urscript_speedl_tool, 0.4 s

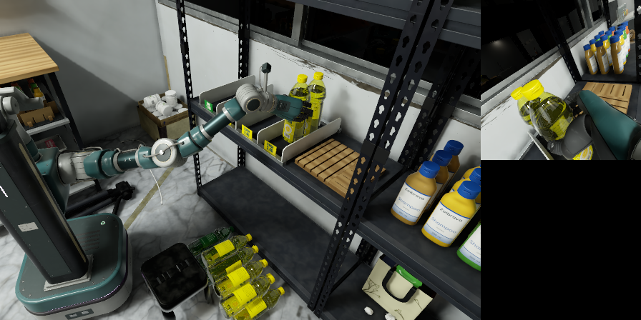R 211 522 942, 42 46 78, 88 2 -48, 61, tips 14 10 124, 20 85 125, 3 86 126, -13 82 121, -28 82 109. Base. Camera 1360, 1 64 77, 100 -1 0

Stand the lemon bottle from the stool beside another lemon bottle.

speedl(in_tool([-0.004, 0.003, 0.008, 0.00, 0.00, 0.00]), a=5)
rq_move(134)
set_thumb([0.000, 0.000, 0.000])
set_index([0.000, 0.000, 0.000])
set_middle([0.000, 0.000, 0.000])
set_ring([0.000, 0.000, 0.000])
set_little([0.000, 0.000, 0.000])
set_base([0.000, 0.000, 0.000])
